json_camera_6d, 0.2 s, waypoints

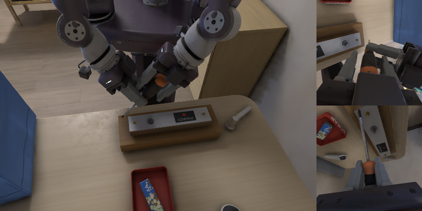R -44 -23 538, 57 59 57, 8 -73 68, 26. L -18 -42 517, -61 51 61, -79 -46 -40, 54. Base. Camera 621, 2 -62 -79
{"right": {"position": [-0.044, -0.023, 0.538], "rotation": [-0.820, 0.339, 0.462, 0.081, -0.730, 0.679], "gripper": 0.026}, "left": {"position": [-0.018, -0.042, 0.517], "rotation": [-0.075, 0.727, -0.682, -0.792, -0.459, -0.402], "gripper": 0.054}, "base": [0.000, 0.000, 0.000]}

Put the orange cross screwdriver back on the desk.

{"right": {"position": [-0.044, -0.023, 0.538], "rotation": [-0.820, 0.339, 0.462, 0.081, -0.730, 0.679], "gripper": 0.000}, "left": {"position": [-0.018, -0.042, 0.516], "rotation": [-0.076, 0.728, -0.682, -0.791, -0.460, -0.403], "gripper": 0.054}, "base": [0.000, 0.000, 0.000]}
